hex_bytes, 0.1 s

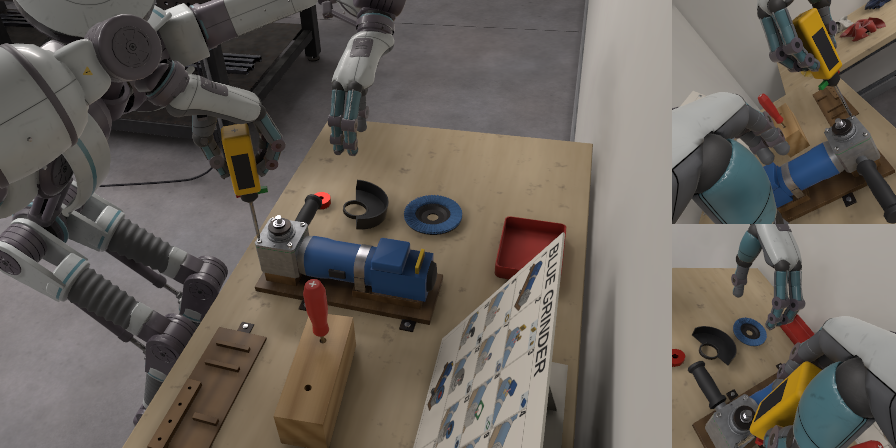R -198 551 803, 0 100 1, 98 0 18, 35, tips 22 30 153, 34 86 154, 9 86 154. L -24 596 938, -7 98 -19, 26 20 94, 86, tips 21 -5 153, 34 -111 155, 9 -111 154. Base. Camera 817, -6 65 76, 100 9 0

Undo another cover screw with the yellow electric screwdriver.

7F980B82D800800800D45800800800800800800800800800800800800800800800462800800800800800800800800800800800800
